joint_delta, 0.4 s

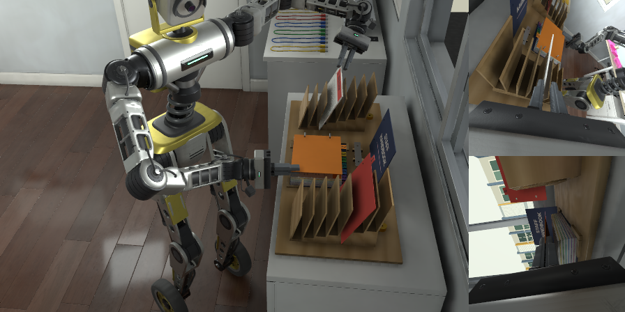R joints 58 24 -113 104 -58 -53 24, 425 83 941, 70 71 -1, 6 -7 -100, 0. L joints 87 111 -95 85 -35 91 -67, 268 490 1064, 26 -76 -59, -70 -57 43, 14. Torso joints 468. Base. Camera 1175 -778 1894, -60 51 -62, 67 74 -5

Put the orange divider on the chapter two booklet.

R500500500500501500497499 L488510458518508468467500 B500500500
